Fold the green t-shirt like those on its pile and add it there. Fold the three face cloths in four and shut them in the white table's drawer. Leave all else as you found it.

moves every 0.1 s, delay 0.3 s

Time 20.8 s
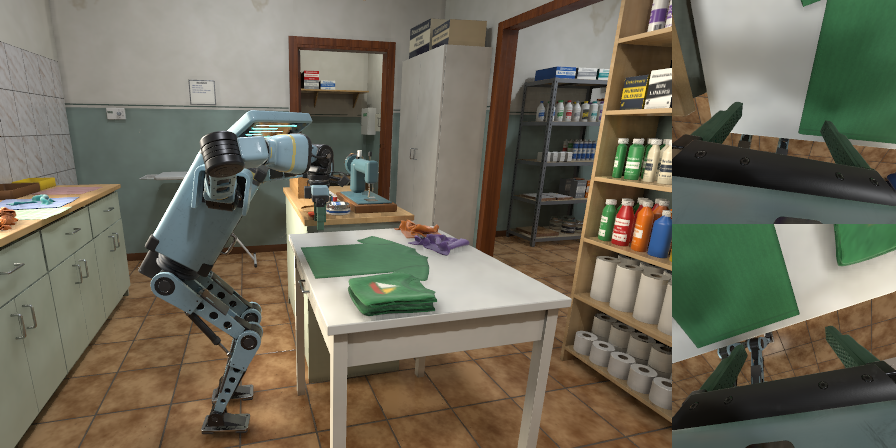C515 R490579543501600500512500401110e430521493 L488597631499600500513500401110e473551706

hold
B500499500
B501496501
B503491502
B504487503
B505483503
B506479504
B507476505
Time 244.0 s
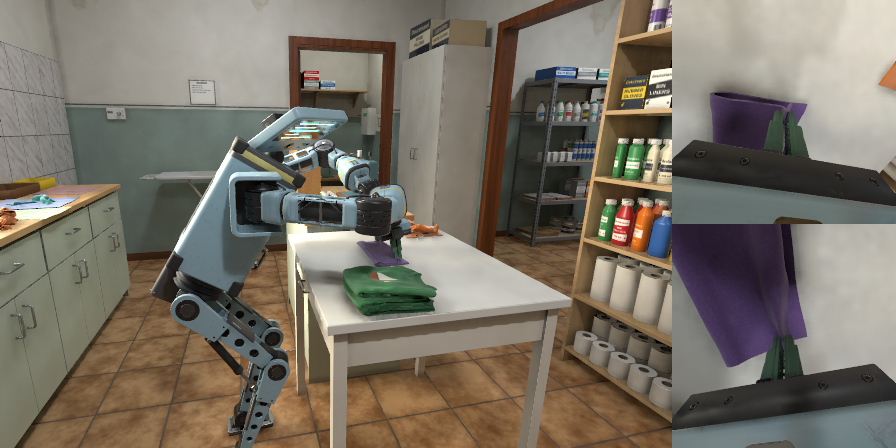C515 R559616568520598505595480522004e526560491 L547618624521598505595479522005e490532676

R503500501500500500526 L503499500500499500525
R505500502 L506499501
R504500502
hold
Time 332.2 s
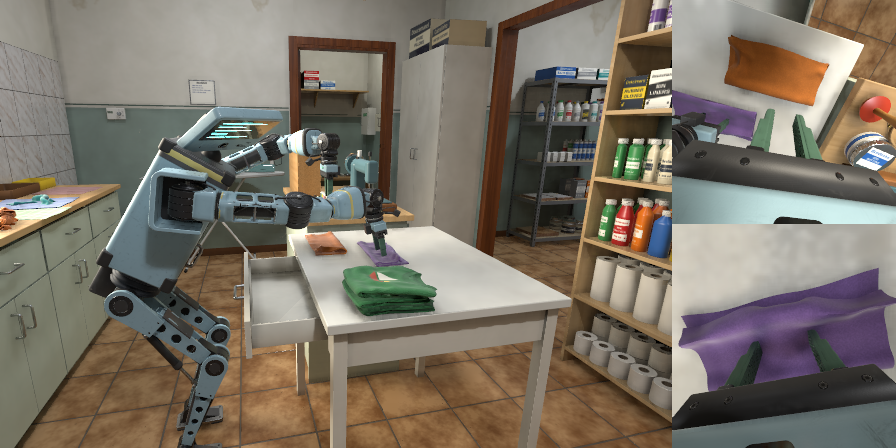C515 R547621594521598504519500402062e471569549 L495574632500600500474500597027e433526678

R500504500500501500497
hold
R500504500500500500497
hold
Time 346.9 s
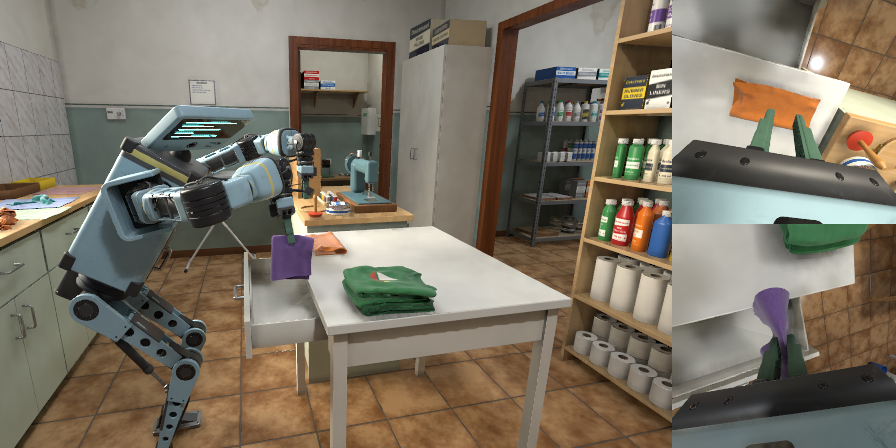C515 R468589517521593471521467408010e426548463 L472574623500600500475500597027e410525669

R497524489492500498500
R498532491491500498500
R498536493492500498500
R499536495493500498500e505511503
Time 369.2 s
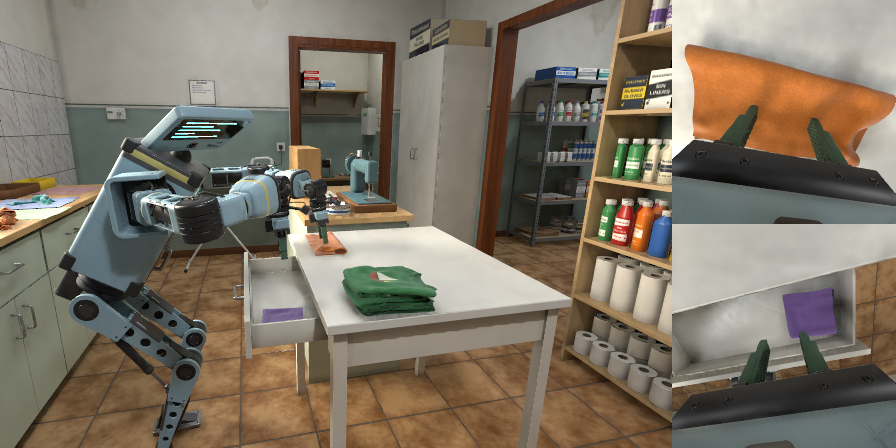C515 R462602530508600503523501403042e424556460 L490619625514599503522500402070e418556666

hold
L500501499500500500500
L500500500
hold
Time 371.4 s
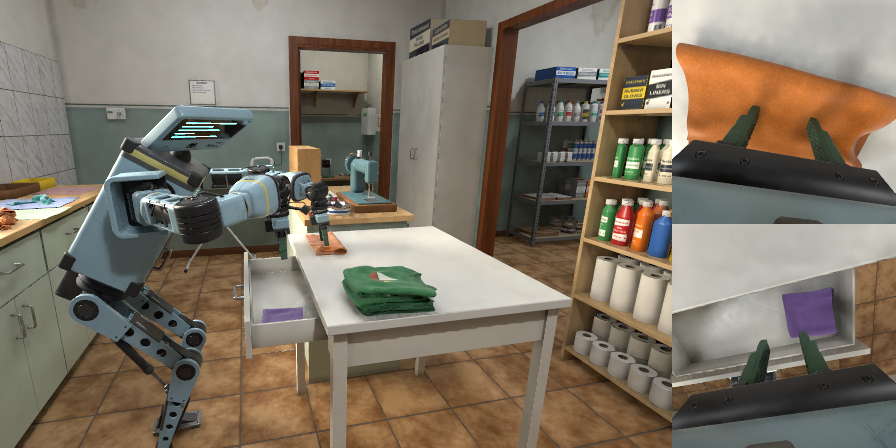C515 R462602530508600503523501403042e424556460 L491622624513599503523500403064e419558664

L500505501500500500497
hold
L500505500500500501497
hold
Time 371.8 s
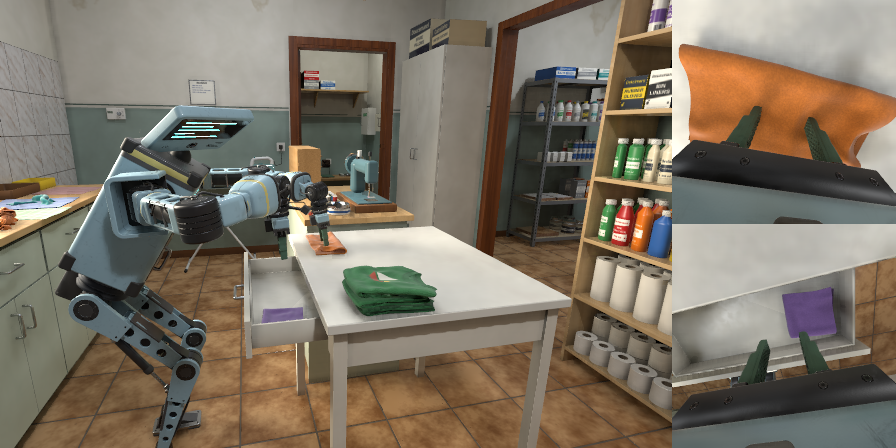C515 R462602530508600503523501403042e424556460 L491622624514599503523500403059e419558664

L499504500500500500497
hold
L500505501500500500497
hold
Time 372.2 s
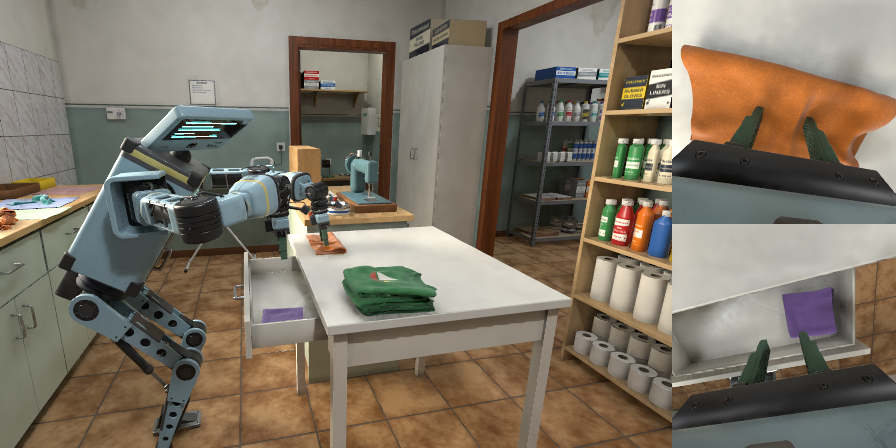C515 R462602530508600503523501403042e424556460 L491622624513599503523500403054e419558664

L500505500500500501497
hold
L499505500500500500497
hold
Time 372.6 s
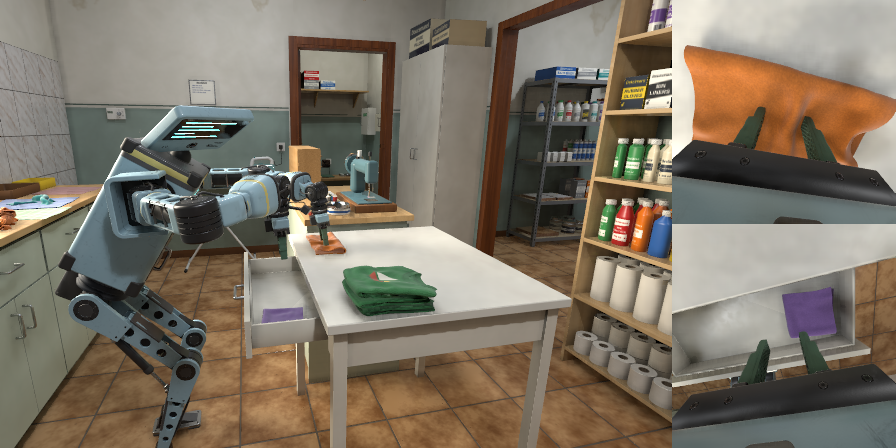C515 R462602530508600503523501403042e424556460 L491622625514599503523500403049e419558664

L499504501500500501497
L499505501500500501500
L500505500500500500497
hold
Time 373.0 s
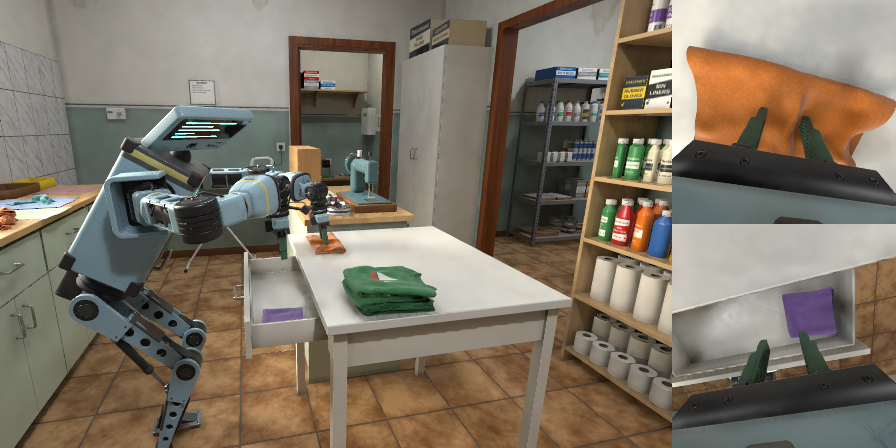C515 R462602530508600503523501403042e424556460 L491622624514599503523500403044e419558664

L500505500500500501497
hold
L499505500500500500497
hold
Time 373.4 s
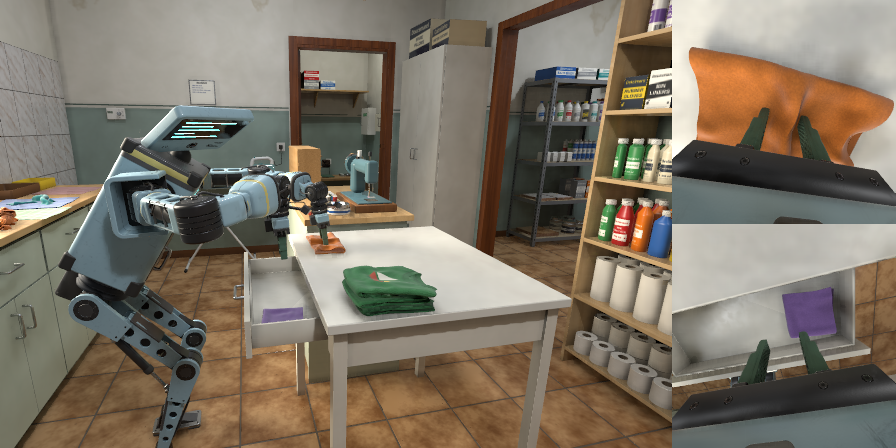C515 R462602530508600503523501403042e424556460 L491622624514599503523500403039e419558664

L499505501500500500497
hold
L500505501500500501497
hold
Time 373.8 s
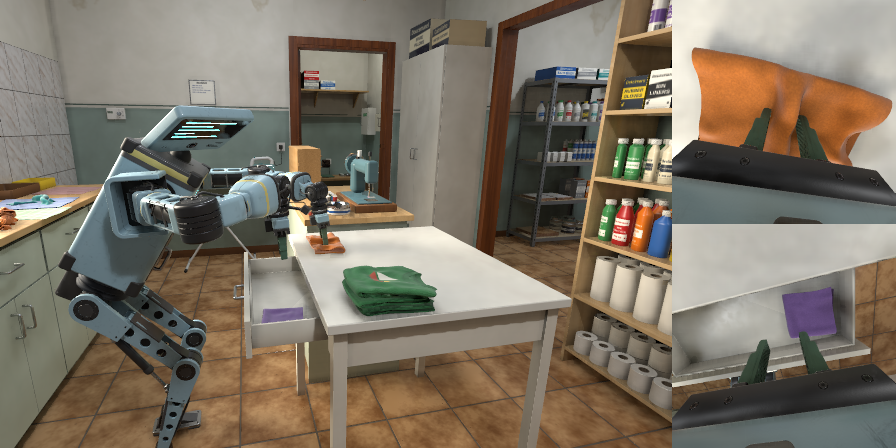C515 R462602530508600503523501403042e424556460 L491622624514599503523500403034e419558665

L500504500500500501497
hold
L500505500500500500497
hold
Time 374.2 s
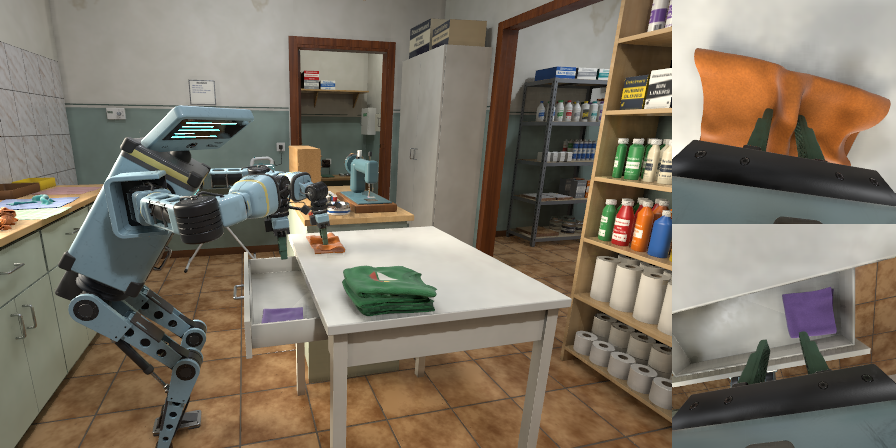C515 R462602530508600503523501403042e424556460 L491622625514599503523500403029e419558664

L499505501500500500497
hold
L499505501500500501497
hold
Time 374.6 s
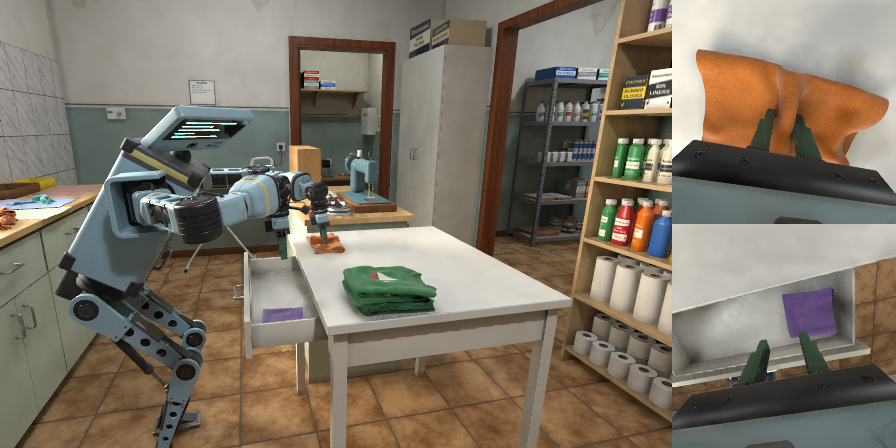C515 R462602530508600503523501403042e424556460 L491622624514599503522500403025e419558664

L500505500500499500497
hold
L499505500500500501497
hold
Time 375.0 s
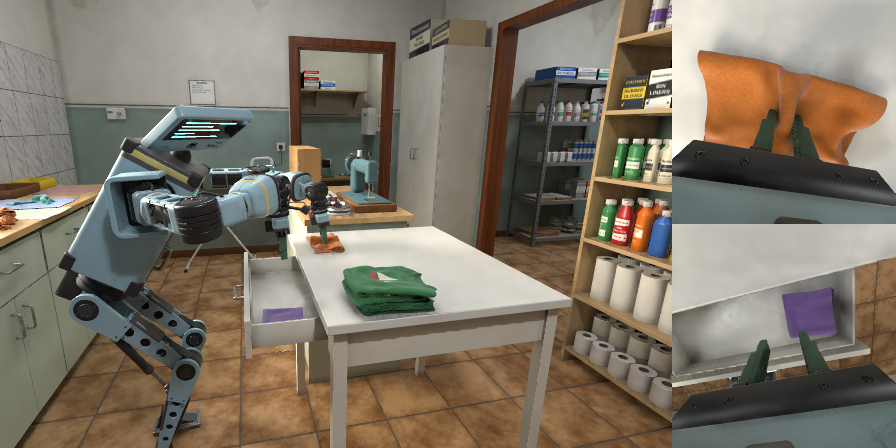C515 R462602530508600503523501403042e424556460 L491622624514599503522500403021e419558664

L500505500500500500497
L500505500500500500500
hold
L499504501
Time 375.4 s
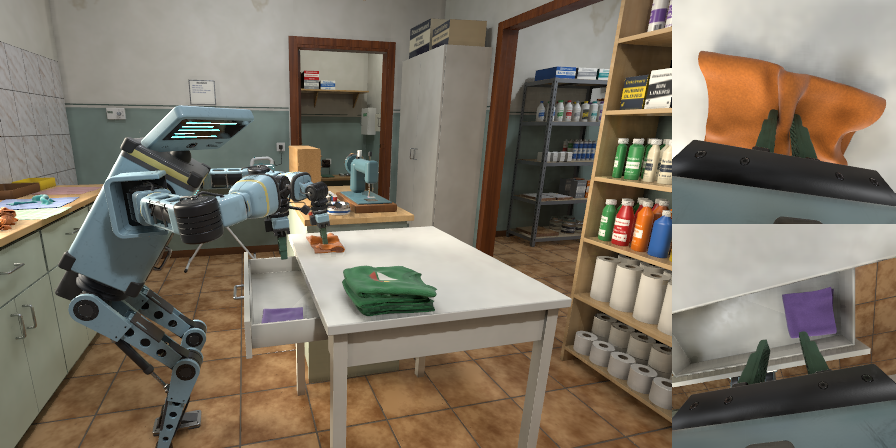C515 R462602530508600503523501403042e424556460 L491622624514599503523500403018e419558664

L499505501
L500505500500500501497
hold
hold
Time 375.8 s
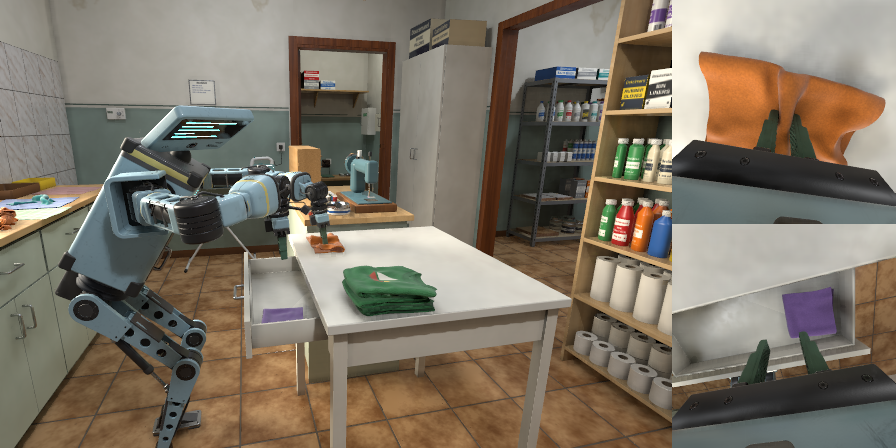C515 R462602530508600503523501403042e424556460 L491622624514599503523500403017e419558665

L499505501500500500500
hold
hold
hold
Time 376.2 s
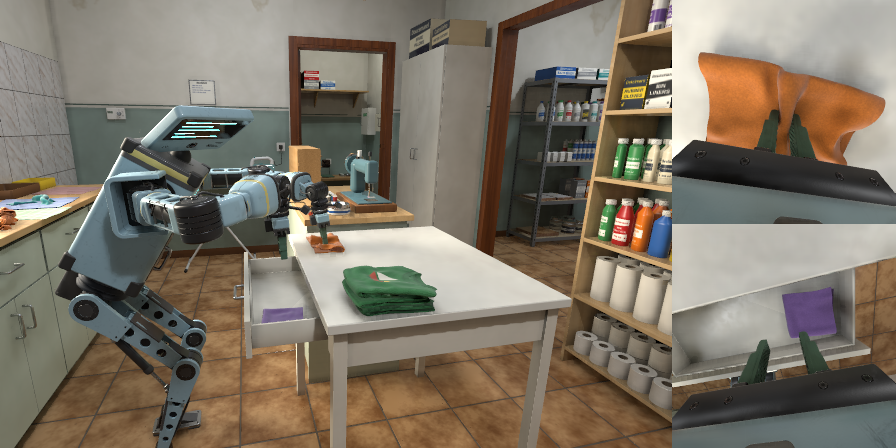C515 R462602530508600503523501403042e424556460 L491622624514599503523500403016e419558664

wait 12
R502498496 L499501500500500501494
R503495492 L499497500
R504492487 L499491500500500500495
R505489483499500499500 L498485500
R505488481 L498482500501499500495
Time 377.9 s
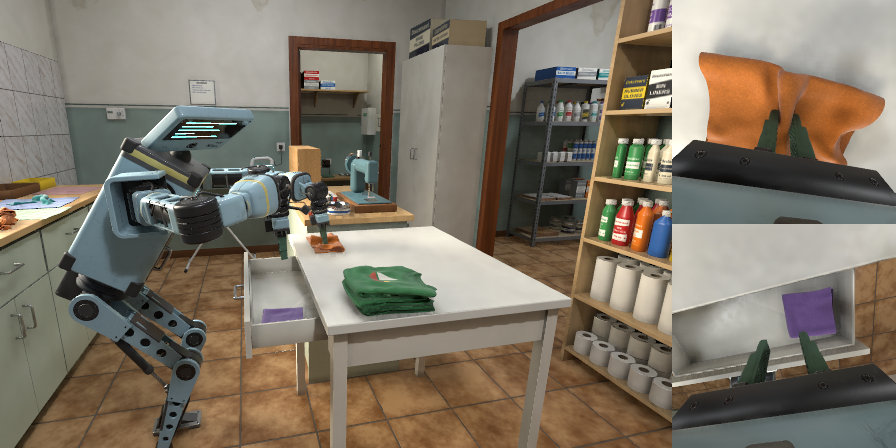C515 R463601529508600503523501403042e423555459 L491621624513599503523500403014e419557664

R505488482 L498482499501500501504
R505488482500497500500 L497482498500500501500
R504487483499495500500 L497481499
R504486484499493500500 L496480499
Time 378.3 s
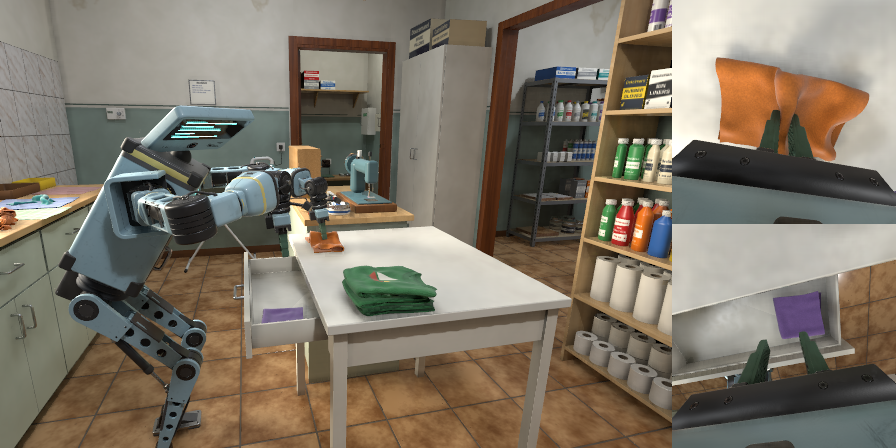C515 R465597522509600502523500403042e419554456 L490615625513599504523500403013e418554665

R504486485499492500500 L495480498
R504486484499492500500e493494495 L495480498e499494502
R504485484499491499500 L494480498e497488504
R504485485499491499500 L493479498
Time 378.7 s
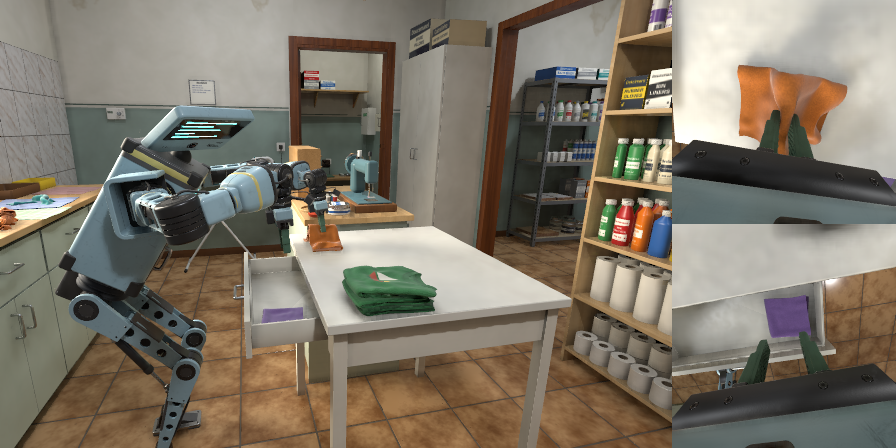C515 R467591514508600502531499405042e416553453 L489606624513599504523500403013e418549666

R503485486499491500500 L492478497
R504483486499492500500 L492477496
R503484486499492500500 L491479496
R502487489499493500500 L492482497
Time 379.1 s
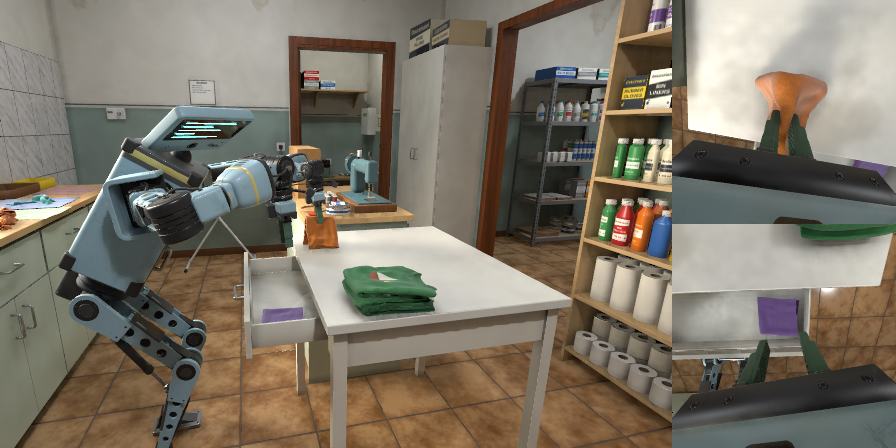C515 R468584507509600502544498410042e414552452 L486597623513599503523500403013e416544667

R502491493499495500500e497494499 L495487498
R501495497e499494500 L498494499
Re500499500
R500501500500500500500 L500500500
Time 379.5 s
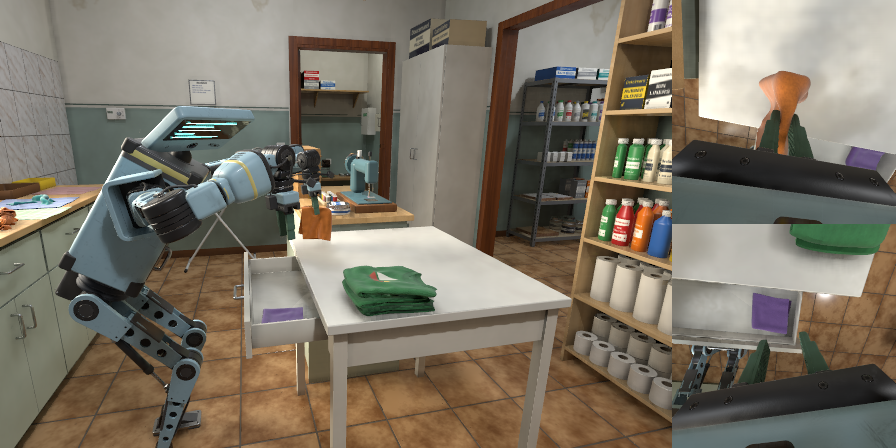C515 R469578502509600502554497416042e413550451 L483588621513599503523500403013e415539668

hold
hold
hold
hold
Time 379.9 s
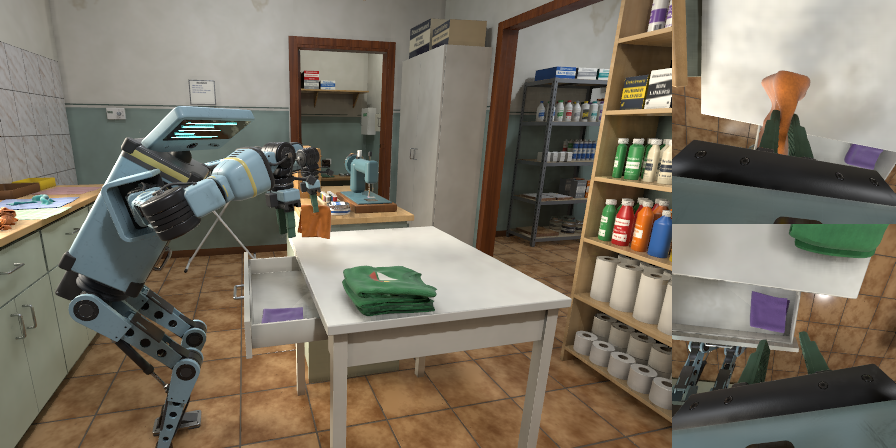C515 R469577501509600502555497416042e412550451 L482588621513599503523500403013e415539668

hold
hold
hold
hold
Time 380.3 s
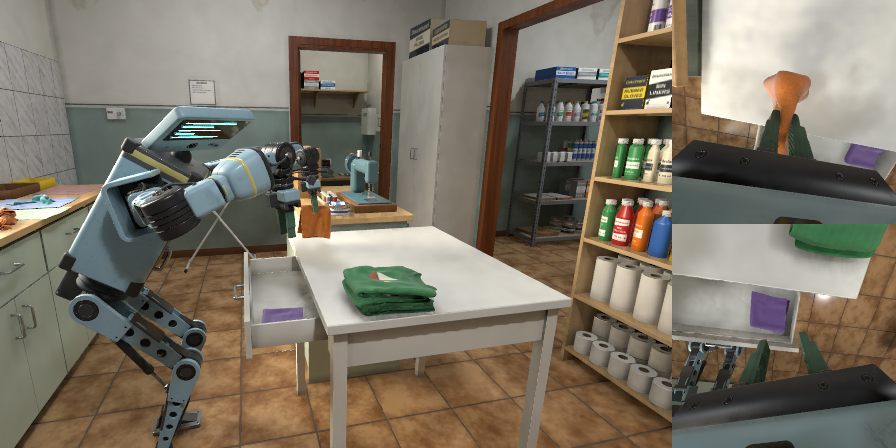C515 R469577501509600502555497416042e412550451 L482587621513599503523500403013e415539668

hold
hold
hold
hold
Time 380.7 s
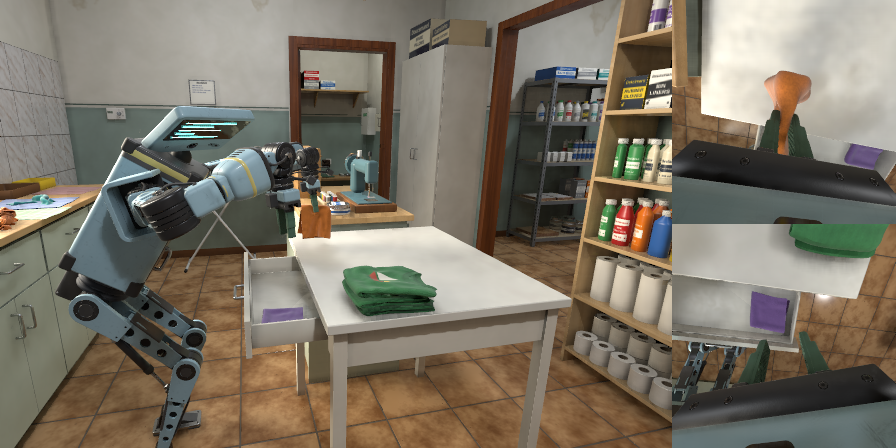C515 R469577501509600502555497416042e412550451 L482587621513599503523500403013e415539668

hold
hold
hold
hold
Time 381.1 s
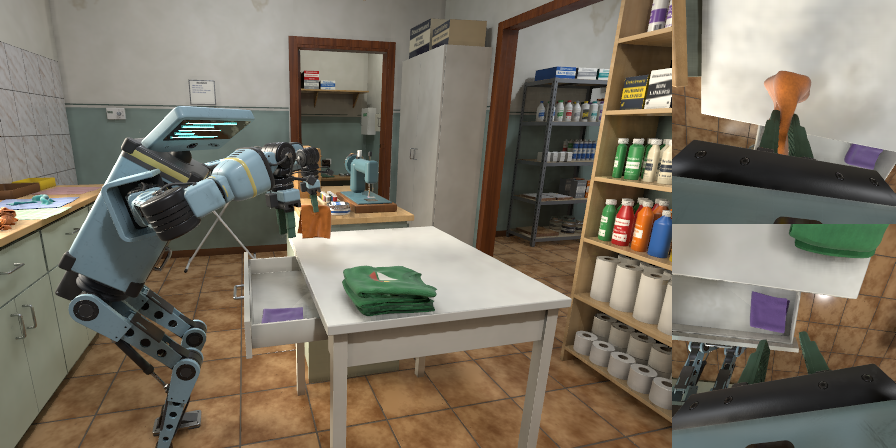C515 R469577501509600502555497416042e412550451 L482587621513599503523500403013e415539668

hold
hold
hold
hold
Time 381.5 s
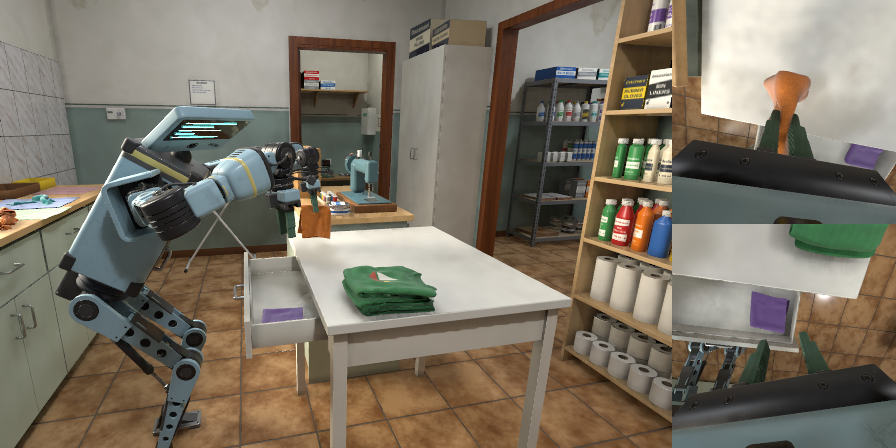C515 R469577501509600502555497416042e412550451 L482587621513599503523500403013e415539668

hold
hold
L500500501
L499500503 B500498500
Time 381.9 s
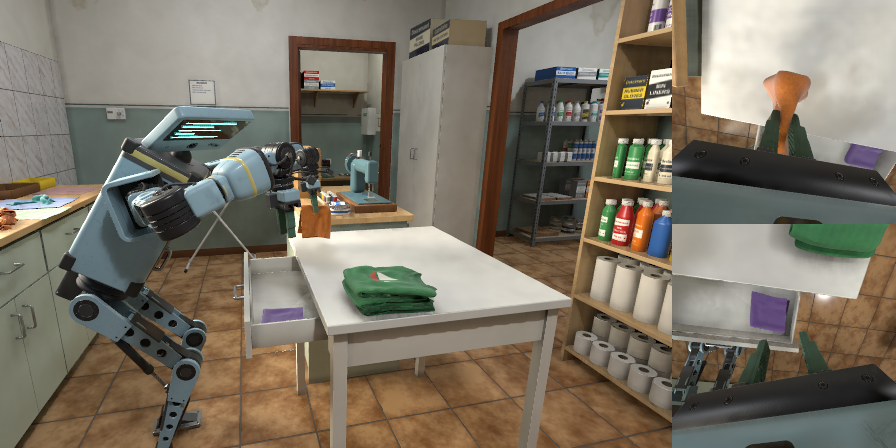C515 R469577501509600502555497416042e412550451 L482587621513599503523500403013e415539668

L499500504 B500496500
L499500504 B500494500
L498500506 B500493500
L498500508 B500492501
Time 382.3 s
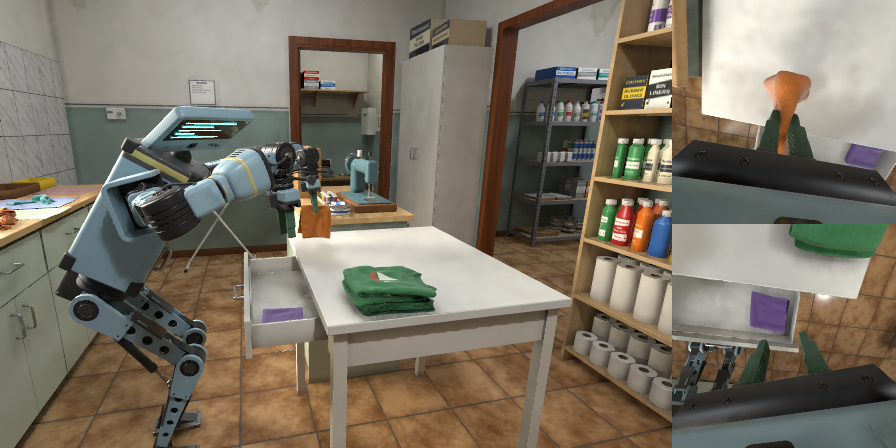C515 R469577501509600502555497416042e413550450 L482588622513599503523500403013e415539668

L498500509 B500490501
L498500510 B500489500
L497500511 B501488500
L497500513 B501487501
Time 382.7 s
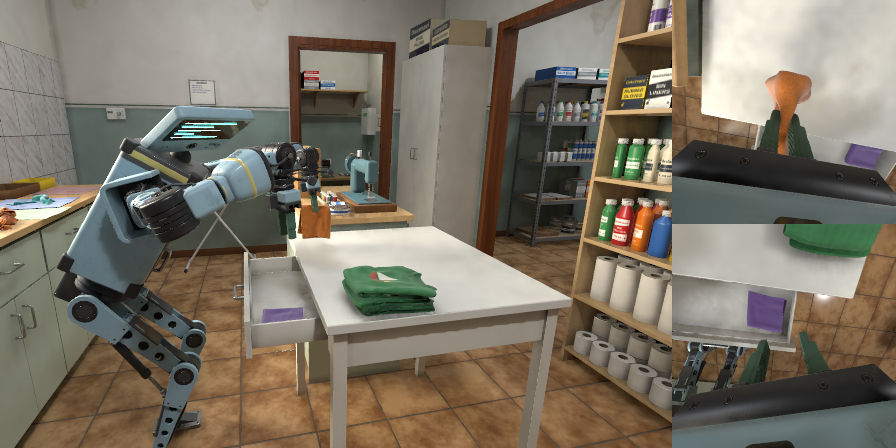C515 R470577498509600502555497416042e414550447 L482588622513599503523500403013e415539668

L497500514 B500486501
L497500514 B500486501
L496499514 B500485500
L496500515 B500484500
